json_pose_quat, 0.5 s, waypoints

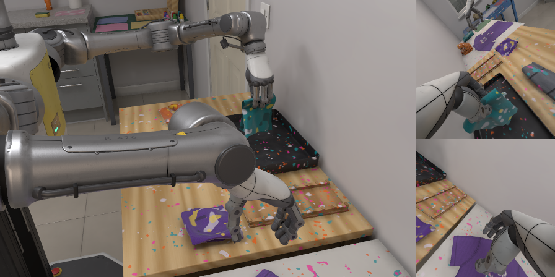R 514 -497 981, -8 1 -100, 100 0 -8, 59, tips 12 13 134, 25 88 135, 7 88 135, -11 89 131. L 700 45 967, 5 14 -99, -1 99 14, 1, tips 18 -44 133, 24 -62 135, 7 -61 136, -11 -57 131. Base. Camera 350 -932 1427, 17 85 -49, 98 -22 -4
{"right": {"position": [0.514, -0.497, 0.981], "rotation": [0.032, -0.705, -0.708, 0.027], "gripper": 0.059, "thumb": [0.012, 0.013, 0.134], "index": [0.025, 0.088, 0.135], "middle": [0.007, 0.088, 0.135], "ring": [-0.011, 0.089, 0.131]}, "left": {"position": [0.700, 0.045, 0.967], "rotation": [0.027, -0.003, 0.997, 0.070], "gripper": 0.001, "thumb": [0.018, -0.044, 0.133], "index": [0.024, -0.062, 0.135], "middle": [0.007, -0.061, 0.136], "ring": [-0.011, -0.057, 0.131]}, "base": [0.000, 0.000, 0.000]}

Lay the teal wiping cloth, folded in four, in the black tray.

{"right": {"thumb": [0.013, 0.013, 0.134], "middle": [0.007, 0.089, 0.135], "ring": [-0.011, 0.088, 0.131]}, "left": {"position": [0.761, 0.053, 0.935], "rotation": [0.052, 0.007, 0.984, 0.169], "gripper": 0.000, "thumb": [0.018, -0.053, 0.130], "index": [0.024, -0.057, 0.133], "middle": [0.006, -0.058, 0.134]}}
